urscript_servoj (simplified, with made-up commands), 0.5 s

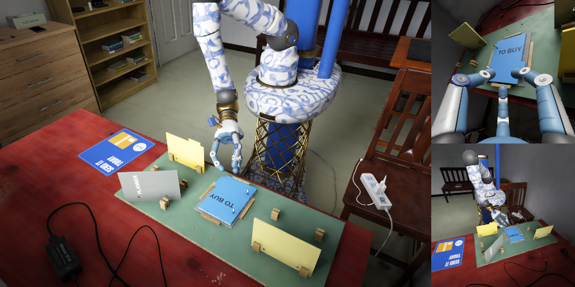R joints 31 54 12 139 133 63 -41, 496 36 818, 75 47 -46, -14 -56 -82, 33, tips 0 -24 146, 21 12 147, -22 12 147. Torso joints 522. Base. Camera 1037 323 1377, -67 -42 -61, -52 86 -2
servoj([0.5455, 0.9388, 0.2085, 2.4255, 2.3156, 1.0949, -0.7126])
rq_move(196)
set_thumb([0.000, -0.024, 0.146])
set_index([0.021, 0.012, 0.147])
set_middle([-0.022, 0.012, 0.147])
set_torso([0.522])
set_base([0.000, 0.000, 0.0000])

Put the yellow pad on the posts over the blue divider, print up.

servoj([0.3600, 0.7850, 0.1799, 2.1893, 2.0192, 0.8443, -0.8822])
set_index([0.022, 0.012, 0.146])
set_base([0.000, 0.000, -0.0001])
